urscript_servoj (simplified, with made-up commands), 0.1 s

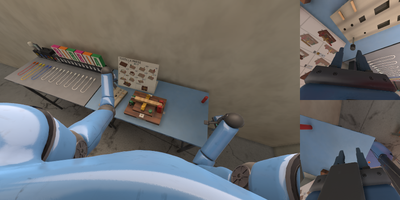R joints 29 -4 130 0 -112 46, 381 -382 197, 21 -12 -97, -95 -27 -17, 38. L joints 20 35 66 -3 -78 10, 680 448 165, 35 18 -92, -50 87 -1, 39. Torso joints 808. Base. Camera 99 11 870, 53 8 -84, 16 -99 0
right: servoj([0.5048, -0.0681, 2.2665, -0.0011, -1.9597, 0.8011])
right: rq_move(152)
left: servoj([0.3512, 0.6073, 1.1583, -0.0543, -1.3624, 0.1712])
left: rq_move(148)
set_torso([0.808])
set_base([0.000, 0.000, 0.0000])

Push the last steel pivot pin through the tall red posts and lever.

right: servoj([0.5062, -0.0677, 2.2655, -0.0008, -1.9594, 0.8000])
left: servoj([0.3830, 0.6538, 1.0158, -0.0322, -1.2310, 0.0694])
set_base([0.000, 0.000, -0.0002])
